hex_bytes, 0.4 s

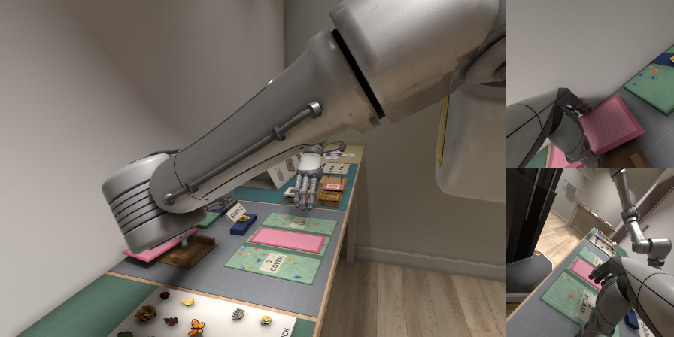R 165 364 920, -5 99 -13, -39 -14 -91, 99, tips 9 -7 133, 25 109 135, 6 109 135, -11 109 131. L -240 394 783, -7 100 4, 90 8 -42, 101, tips 9 7 134, 25 -109 136, 7 -112 136, -11 -109 131. Camera 426, -1 27 96, 100 4 0

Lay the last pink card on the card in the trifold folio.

8008008008008008000AE8008008008008008008008008008008008007C67D480D73680C8B708C7FF7F08048007ED7FA8007EB7FB800800800
